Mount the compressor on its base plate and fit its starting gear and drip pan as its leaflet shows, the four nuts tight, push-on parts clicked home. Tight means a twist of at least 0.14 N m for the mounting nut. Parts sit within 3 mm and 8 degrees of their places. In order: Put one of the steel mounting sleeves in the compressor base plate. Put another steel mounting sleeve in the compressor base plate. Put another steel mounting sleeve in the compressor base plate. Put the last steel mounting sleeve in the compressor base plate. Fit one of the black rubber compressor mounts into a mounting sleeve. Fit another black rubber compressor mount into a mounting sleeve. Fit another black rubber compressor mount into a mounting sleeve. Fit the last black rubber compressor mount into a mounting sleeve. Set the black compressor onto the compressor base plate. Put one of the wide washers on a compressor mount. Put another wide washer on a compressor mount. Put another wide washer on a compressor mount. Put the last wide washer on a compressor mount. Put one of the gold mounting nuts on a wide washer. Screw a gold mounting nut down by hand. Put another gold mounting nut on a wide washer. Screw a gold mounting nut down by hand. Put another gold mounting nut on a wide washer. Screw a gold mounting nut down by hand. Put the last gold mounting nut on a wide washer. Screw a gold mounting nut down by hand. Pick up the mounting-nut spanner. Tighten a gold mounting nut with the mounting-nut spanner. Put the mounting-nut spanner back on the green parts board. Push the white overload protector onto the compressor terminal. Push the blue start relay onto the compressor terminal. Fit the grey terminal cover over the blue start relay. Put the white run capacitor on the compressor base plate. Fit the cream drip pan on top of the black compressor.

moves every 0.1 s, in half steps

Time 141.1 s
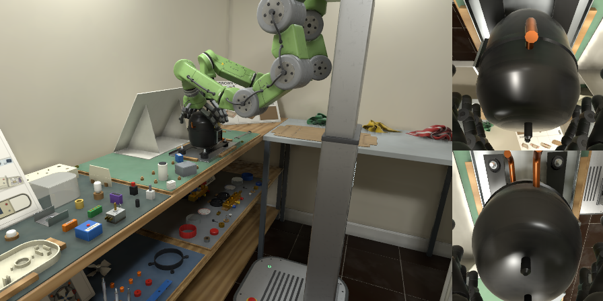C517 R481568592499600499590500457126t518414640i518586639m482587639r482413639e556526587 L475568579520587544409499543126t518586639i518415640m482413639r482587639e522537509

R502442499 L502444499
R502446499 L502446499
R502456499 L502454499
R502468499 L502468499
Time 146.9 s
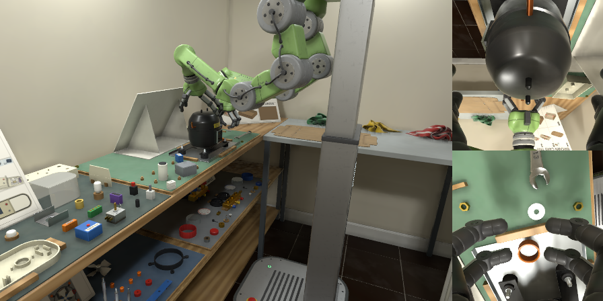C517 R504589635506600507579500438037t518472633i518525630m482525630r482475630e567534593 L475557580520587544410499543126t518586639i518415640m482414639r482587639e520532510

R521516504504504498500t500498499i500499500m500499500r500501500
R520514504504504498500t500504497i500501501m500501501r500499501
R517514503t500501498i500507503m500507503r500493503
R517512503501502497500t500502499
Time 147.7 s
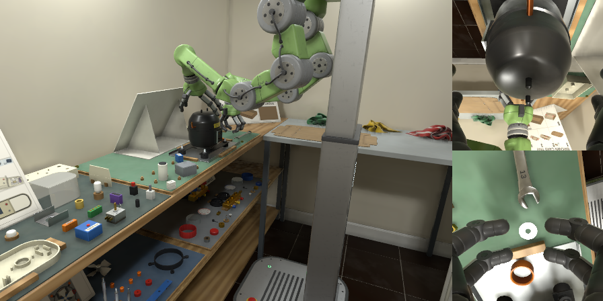C517 R510594637509599510576500435035t518475630i518525630m482525630r482475631e571536592 L475557580520587544410499543126t518586639i518415640m482414639r482587639e520532510

R509504500502502499500
R507504501
hold
hold
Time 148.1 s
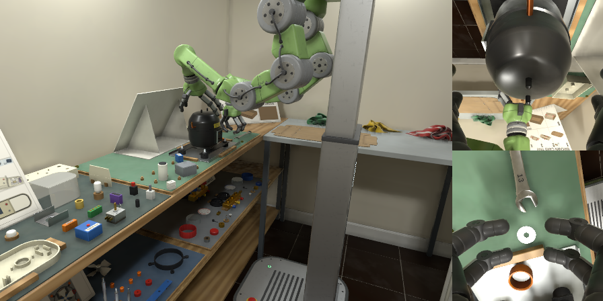C517 R511595638509599511576500435035t518475630i518525630m482525630r482475631e572537591 L475557580520587544410499543126t518586639i518415640m482414639r482587639e520532510

hold
hold
R503518503
R503538507
R502544505
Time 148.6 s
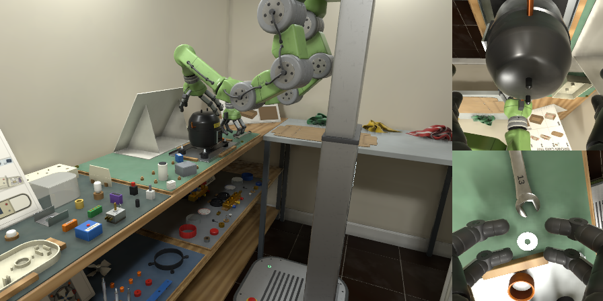C517 R512600639509599511576500435035t518475630i518525630m482525630r482475631e571538592 L475557580520587544410499543126t518586639i518415640m482414639r482587639e520532510

R501538502500498500500
R501522497
hold
hold
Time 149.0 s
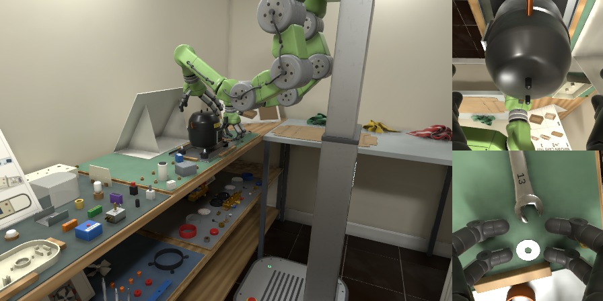C517 R511604639509599511576500435035t518475630i518525630m482525630r482475631e571540592 L475557580520587544410499543126t518586639i518415640m482414639r482587639e520532510

hold
Rt500504500i500497500m500497500r500503500
Rt500507500i500495500m500495500r500505500
Rt500506500r500505500
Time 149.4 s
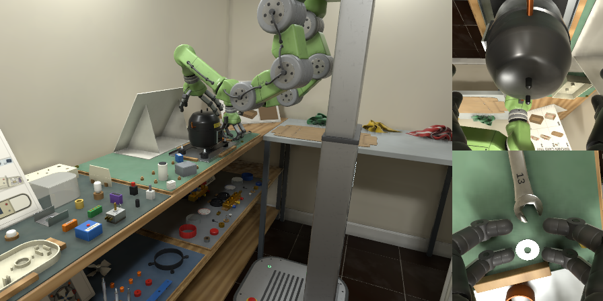C517 R512604639509599511576500435027t518479630i518522630m482522630r482478631e571540592 L475557580520587544410499543126t518586639i518415640m482414639r482587639e520532510

Ri500495500m500495500r500505500
Ri500495500m500495500r500505500
Rt500501500i500495500m500495500r500505500
Rt500502500i500495500m500498500r500502500
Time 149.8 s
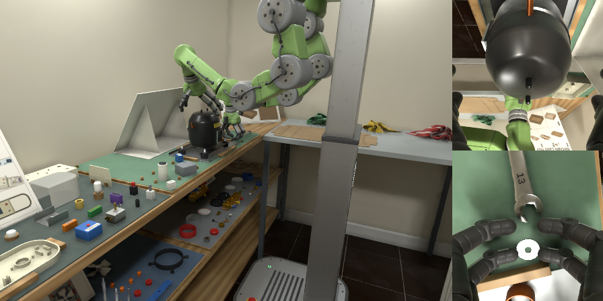C517 R511604639509599511576500435019t518482630i518517630m482519631r482481631e571540592 L475557580520587544410499543126t518586639i518415640m482414639r482587639e520532510

Rt500503500i500495500m500500499r500500499
Rt500504500i500495500m500500499r500500499
Rt500504500i500495500
Rt500503500i500495500
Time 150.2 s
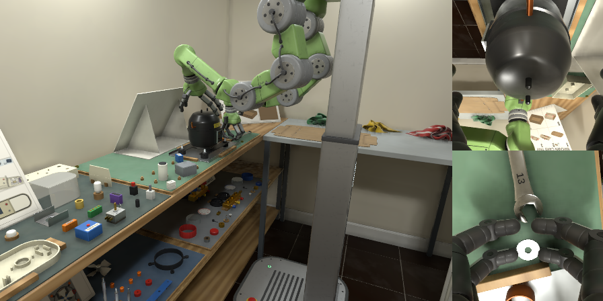C517 R512604639509599511576500435009t518486631i518511630m482519630r482481631e571540592 L475557580520587544410499543126t518586639i518415640m482414639r482587639e520532510

Rt500503500i500495500
Rt500503500i500495500
Rt500503500i500495500
Rt500503500
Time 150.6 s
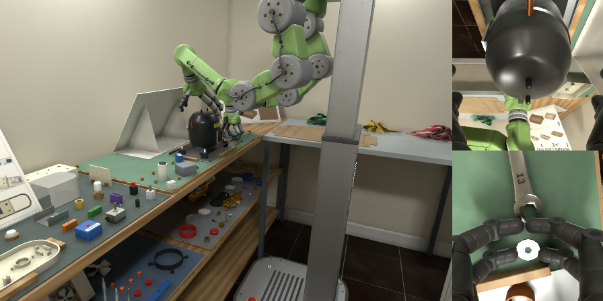C517 R512604639509599511576500435000t518490631i518505631m482519630r482481631e571540592 L475557580520587544410499543126t518586639i518415640m482414639r482587639e520532510

Rt500503500
Rt500503500
Rt500503500
Rt500504500
hold
Rt500500498i500496498m500497499r500503499
Rt500500498i500495497
R502500499t500501498i500494497m500496499r500504499
hold
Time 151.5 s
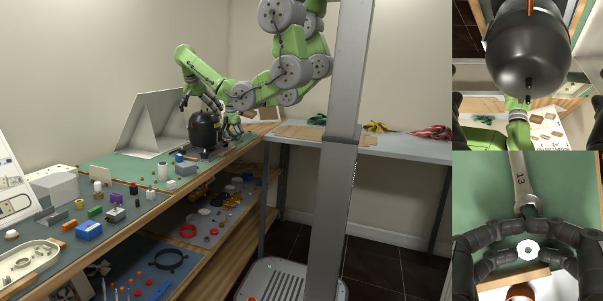C517 R512604639509599511576500435000t518492631i518504631m482519631r482481631e571540592 L475557580520587544410499543126t518586639i518415640m482414639r482587639e520532510

Ri500496498
hold
hold
Ri500497498
hold
Rt500502498
hold
Rt500501499
hold
Ri500498498
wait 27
Rt500501499
hold
hold
Ri500498499
hold
hold
hold
hold
hold
R502488499 L488502479495500502500
R502476499 L474506457487500506500
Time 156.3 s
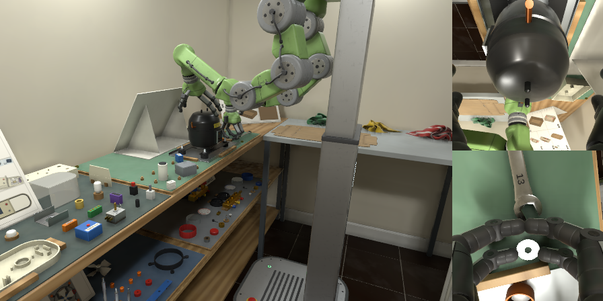C517 R512603639509599511576500435000t518491630i518504630m482519631r482481631e571540592 L473558577519589542410500543126t518586639i518415640m482414639r482587639e520532510

R500458500r500504498 L461510437482500508500
R499440498 L453514425478500510500
R497420497500498500500 L449514416474500511500
R489410494497490499500 L449514416473500512500
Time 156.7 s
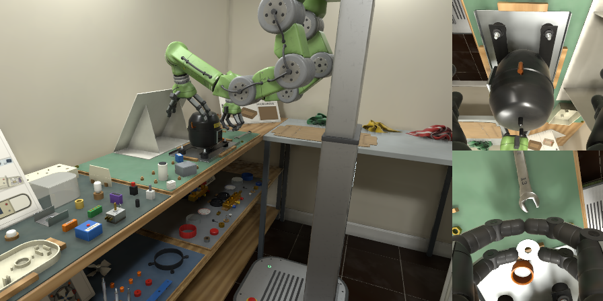C517 R511589639509599511577500437000t518491630i518504630m482519631r482481631e571536592 L463561561513595527410500543126t518586639i518415640m482414639r482587639e518527508

R462410489497470497500m500496498 L447514416473500512500
R435420483495450494500 L447516416473500512500
R418430478492436493500 L446516419473500512500
R411440472491428495500 L449514422475500513500
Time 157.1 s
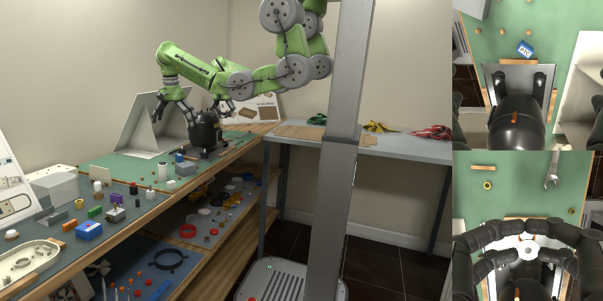C517 R497573635509599510595495470000t518491630i518504630m482519631r482481631e562526595 L451564543505599509410501543126t518586639i518415640m482414639r482587639e516523507

R412446461492420497500 L461510437481500511500
R418448449490414498500 L473506455485500507500
R429450435489408500500 L488502477491500504500
R438454425489404505500 L499500492
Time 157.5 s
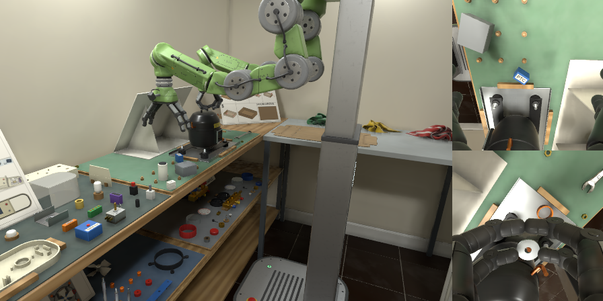C517 R479563623505600507594493534000t518491630i518504630m482519631r482481631e550516596 L446566535501600500409501542126t518586639i518415640m482414639r482587639e514523506

R446460415488402508500
R453462409489402509500
R457468403492404512500
R458474403495408513500
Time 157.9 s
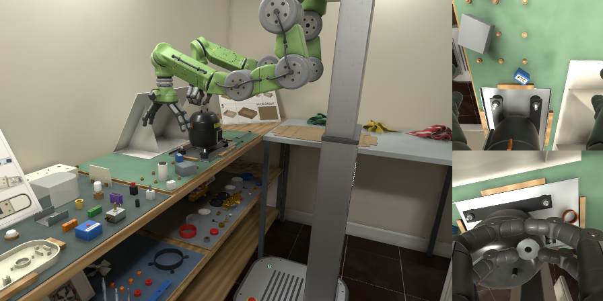C517 R469556603495600501549501587000t518491630i518504630m482519631r482482631e546511592 L446566535500600500409500542126t518586639i518415640m482414639r482587639e515523506

R458482401497412512500
R455490400499416512500
R454502402500426511500
R453516405502436510500
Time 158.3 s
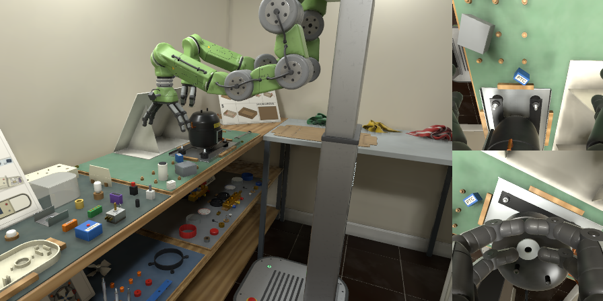C517 R458555582489599497492502600000t518491630i518504630m482519631r482482631e542510586 L446566535500600500409500542126t518586639i518415640m482414639r482587639e515523506

R458536416501450508500
R465558432501462506500
R475582454502476504500
R486600473502486504500
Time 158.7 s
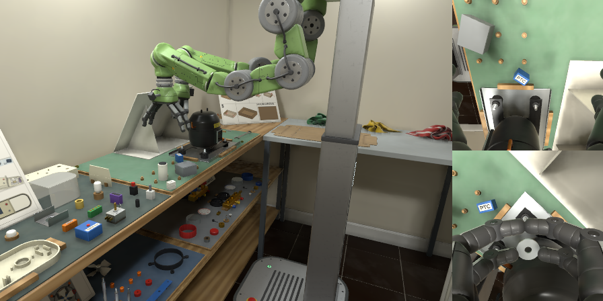C517 R451569569488599496467500595000t518491630i518504630m482519631r482482631e536513581 L446566535500600500409500542126t518586639i518415640m482414639r482587639e515523506

R494608487499494503500
R500606496497498503500t500502499
R503586501
R503562503
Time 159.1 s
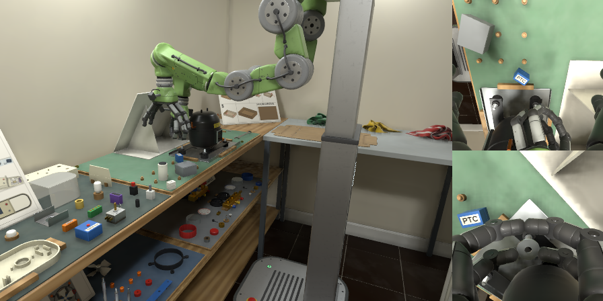C517 R450588568487599495465500594000t518491630i518504630m482519631r482482631e535521580 L446566535500600500409500542126t518586639i518415640m482414639r482587639e515523506

R504532505
R503512503i500497499
hold
hold
hold
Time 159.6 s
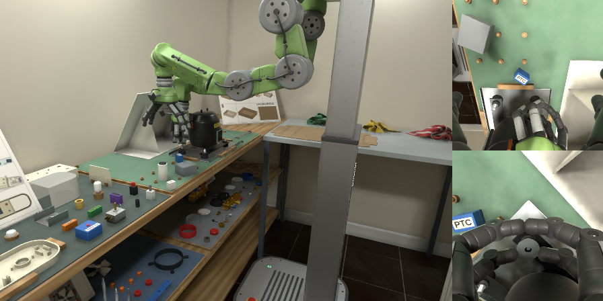C517 R450591568487599495465500594000t518491630i518504630m482519631r482482631e536523580 L446566535500600500409500542126t518586639i518415640m482414639r482587639e515523506

hold
Rt500501499
R502498504
L503498501
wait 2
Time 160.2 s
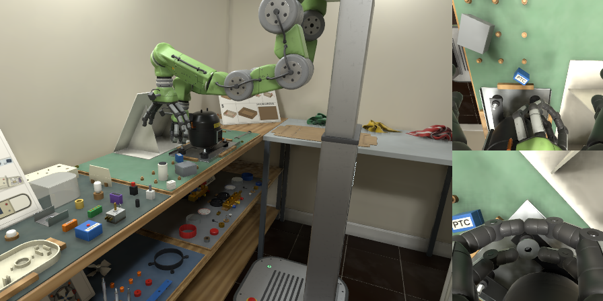C517 R450591568487599495466500594000t518491630i518504630m482519631r482482631e536523580 L446566535500600500409500542126t518586639i518415640m482414639r482587639e515523506

R509504500500500504500
R513510501499500507500
R513514499
R504514500500500504500
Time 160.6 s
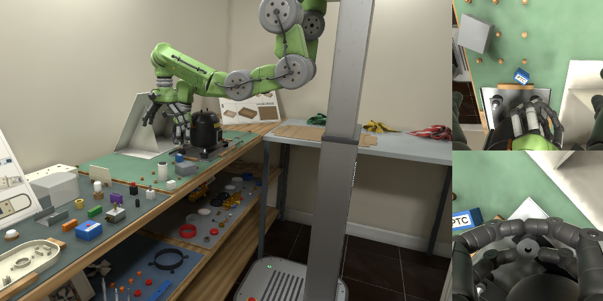C517 R452593568483598494466500594000t518491630i518504630m482518630r482482630e539525581 L446566535500600500409500542126t518586639i518415640m482414639r482587639e515523506

R503518501
R503518501500500500500
R501514502i500498499
R501506502i500499499
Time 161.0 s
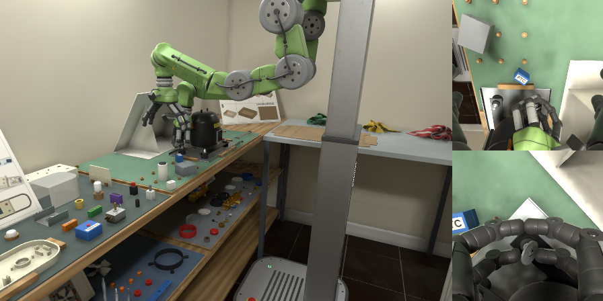C517 R452597568483598494466499594000t518491630i518504630m482515629r482485629e539527581 L446566535500600500409500542126t518586639i518415640m482414639r482587639e514523506

hold
hold
Rt500502501i500502501m500497502r500503502
hold
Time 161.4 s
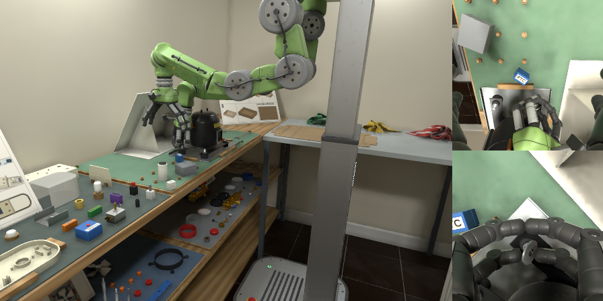C517 R452597568483598494466499594000t518491631i518505631m482514630r482486630e539527581 L446566535500600500409500542126t518586639i518415640m482414639r482587639e515523506

R502498499i500501500m500496501r500504501
Rt500503500m500501500r500505500
Rr500505500
Ri500498500m500501500r500505500
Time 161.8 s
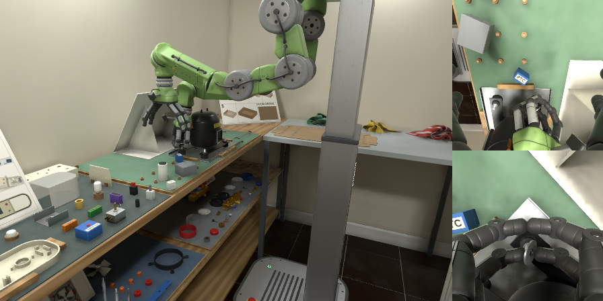C517 R452597568483598494466499594000t518494631i518507631m482514631r482491631e539527581 L446566535500600500409500542126t518586639i518415640m482414639r482586639e515523506

Rt500499499i500499499m500499499r500501499
Rt500501498i500496498m500496499r500502498
R503496501m500496498r500502498
R503492501t500503498i500495497m500494498r500504498
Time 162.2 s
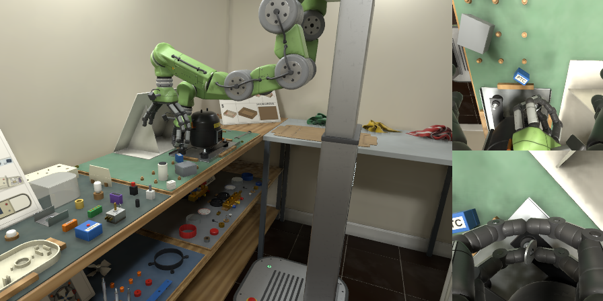C517 R452596568483598494466499594000t518493630i518506631m482514631r482492630e539527581 L446566535500600500409500542126t518586639i518415640m482414639r482587639e515523506

R502490499t500502499i500497498m500496498r500502499
R502490499m500497499
R502488499m500498499
R502488499
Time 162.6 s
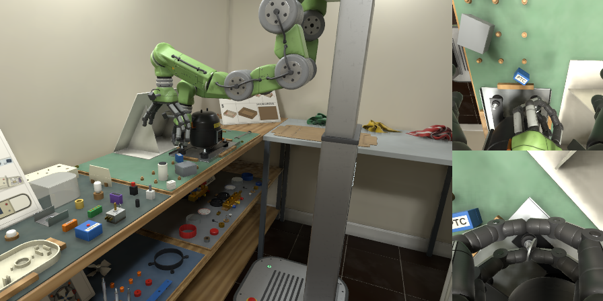C517 R452594568483598494466499594000t518493630i518506630m482511629r482492630e539526580 L446566535500600500409500542126t518586639i518415640m482414639r482587639e515523506

R503484501
R503480501i500498498
R503476501
R503476501t500501499
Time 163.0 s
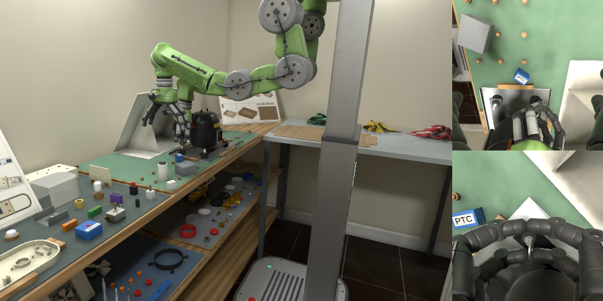C517 R452590568483598494466499594000t518493630i518506630m482511629r482493630e540525581 L446566535500600500409500542126t518586639i518415640m482414639r482587639e515523506

R503482501i500498499
R502490499
hold
hold
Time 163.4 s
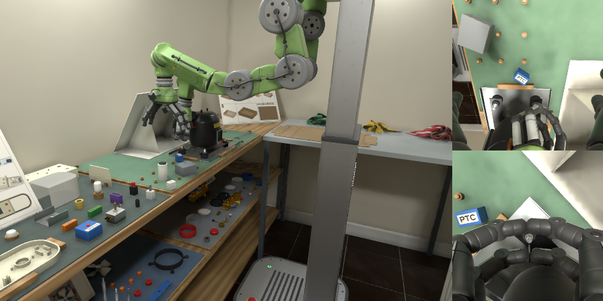C517 R452588568483598494466499594000t518493630i518506630m482511629r482493629e540524580 L446566535500600500409500542126t518586639i518415640m482414639r482587639e515523506

hold
hold
hold
hold
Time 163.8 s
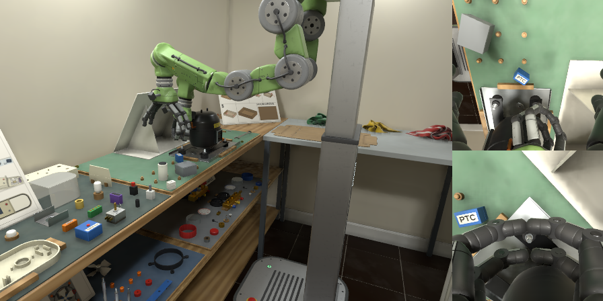C517 R452588568483598494466499594000t518493630i518506630m482511629r482493629e539524580 L446566535500600500409500542126t518586639i518415640m482414639r482587639e515523506

hold
hold
Lt500497502i500501500m500501501r500498501
Lt500476512i500507505m500510506r500490506
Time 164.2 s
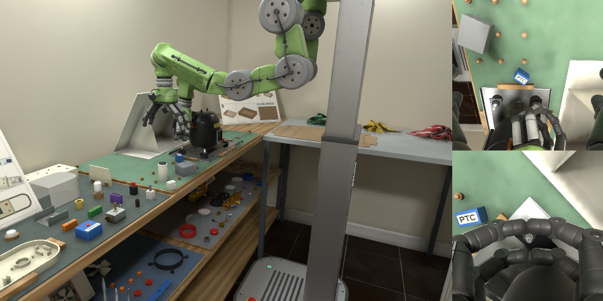C517 R452588568483598494466499594000t518493630i518506630m482511629r482493629e539524580 L446566535500600500409500542126t518584640i518415640m482414639r482586639e515523506

Rt500502499 Lt500443518i500541516m500541517r500459517
Lt500414508i500561516m500562516r500432516
Ri500497499 Lt500402483i500565510m500564510r500437510
Lt500426473i500544502m500542502r500461502
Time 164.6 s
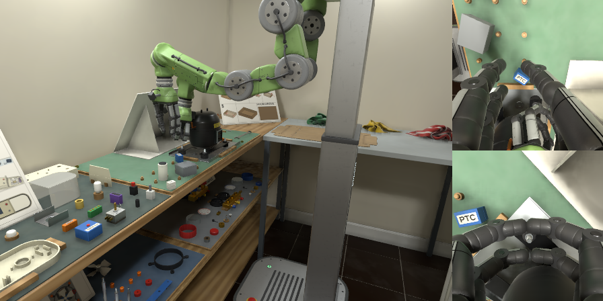C517 R452588568483598494466499594000t518493630i518506630m482511629r482493629e539524580 L446566535500600500409500542000t518485647i518473657m482475657r482524657e515523506

Lt500461479i500522499m500520499r500485500
Lt500487492i500508500m500509499r500492499
Lt498495496i500519495m500509495r500491495
Rt500501499 Lt492506500i500524481m500509482r500489481
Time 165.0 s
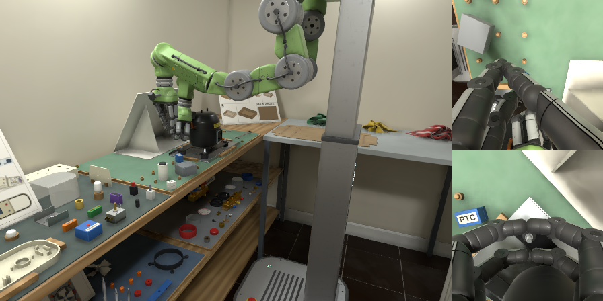C517 R452588568483598494466499594000t518493630i518506630m482511629r482493629e539524580 L446566535500600500409500542000t517479645i518471657m482492653r482509654e515523506

Lt485517501i500524463m500503463r500497463
Ri500498498 Lt484522502i500515458m500496458r500503458
Lt490518502i500510466m500495469r500505469
Lt496509500i500499484m500499485r500503488
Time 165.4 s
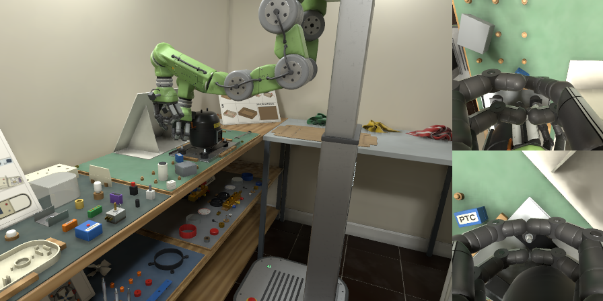C517 R452588568483598494466499594000t518493630i518506630m482511629r482493629e539524580 L446566535500600500409500542000t501500646i518489615m482491611r482509611e515523506

Ri500498499 Li500497496m500497497r500503497
Lt499500500i500499496m500498498r500501498
R502492504 L499498494i500500496m500498499
R503468512 L490498472
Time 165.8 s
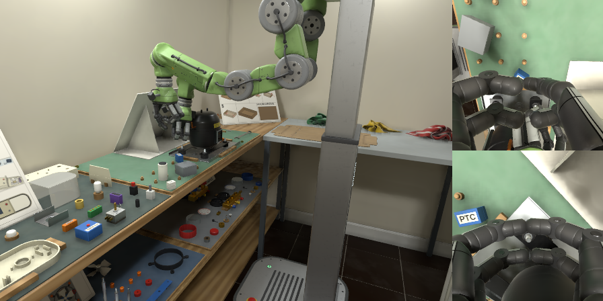C517 R452588568483598494466499594000t518493630i518506630m482511629r482493629e539524581 L446566534500600500409500542000t500501646i518488610m482489608r482511609e514523506

R506442519 L477498449
R511418524 L467498427t500499501i500501499
R516406530 L465498417
R518398536 L471498430t500499500
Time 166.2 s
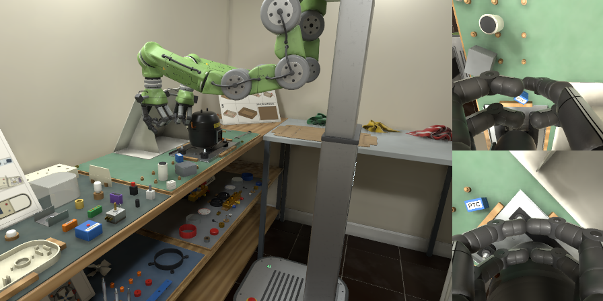C517 R454570574482598494466499594000t518493630i518506630m482511629r482493629e541520582 L438566519501600500409501542000t500500647i518489608m482489608r482511609e511522503

R525400535 L481498454499498503500
R532404536 L493498479
R532416536
R519440533
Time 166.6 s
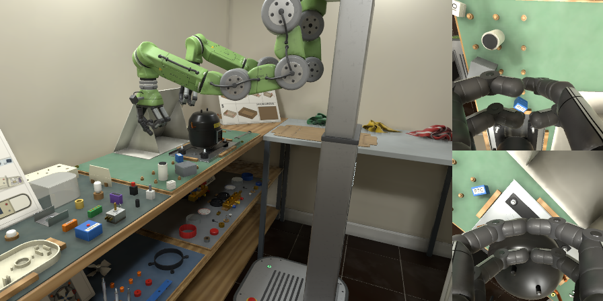C517 R459551581482598494466499594000t518493630i518506630m482511629r482493629e545512585 L436566514500600500409500542000t500500646i518489608m482489608r482511609e510522501

R505464526
R499484513
R500494504
L502498499
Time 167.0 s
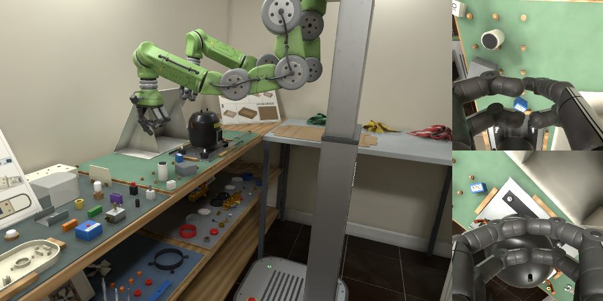C517 R459548584483598494466500594000t518493630i518506630m482511629r482493629e544510586 L436566515500600500409500542000t500500646i518489608m482489608r482511609e510522501

hold
hold
hold
hold
R503500501
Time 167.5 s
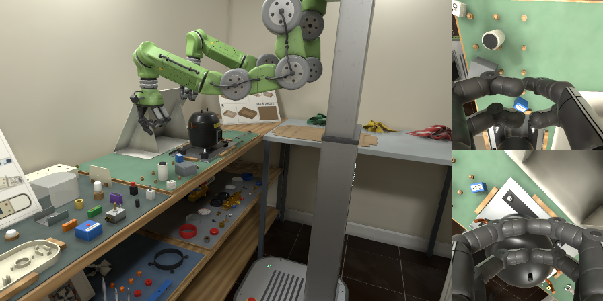C517 R459548584483598494466499594000t518493630i518506630m482511629r482493629e544509586 L436566514500600500409500542000t500500646i518489608m482489608r482511609e510522501

hold
hold
Ri500497499 B500499500
B501494499
B503483499
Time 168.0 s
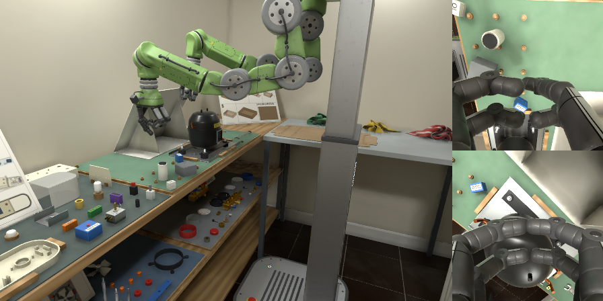C517 R459548584483598495466499594000t518493630i518506630m482511629r482493629e544510587 L436566515500600500409500542000t500500646i518489608m482489608r482511609e510522502

B507469500
B509456500
B511447500
B511443499
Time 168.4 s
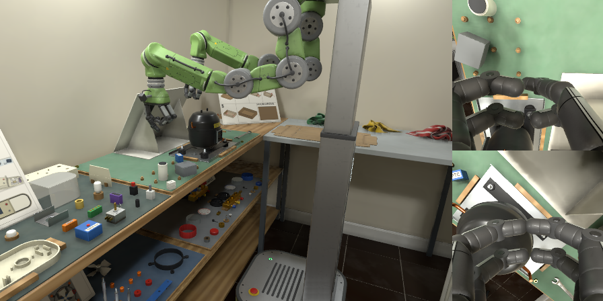C517 R463549602483598495466499594000t518493630i518506630m482511629r482493629e548510604 L440566532500600500409500542000t500500646i518489608m482489608r482511609e514522519

B511446500
Ri500498499 B509453500
B507464500
B504479499
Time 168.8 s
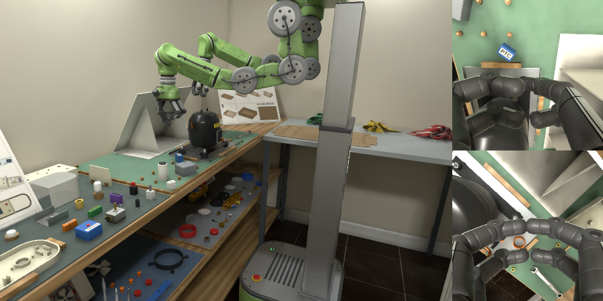C517 R469549624483598494466500594000t518493630i518506630m482511629r482493629e553510624 L445565554499600499409500542000t500500646i518489608m482489608r482511609e519522539

hold
hold
hold
hold
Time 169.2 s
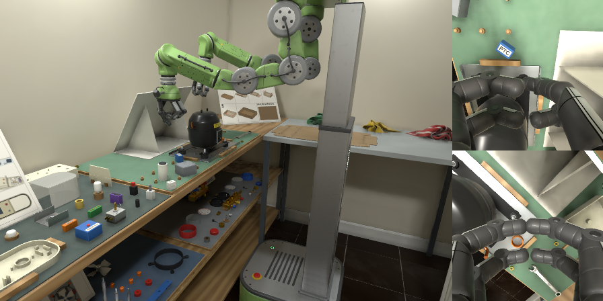C517 R468548623483598495466499594000t518493630i518506630m482511629r482493629e553509625 L445566553500600500409500542000t500500646i518489608m482489608r482511609e519522540

hold
hold
R504502505 L504500505
R504512498e498514501 L502512499e498514501
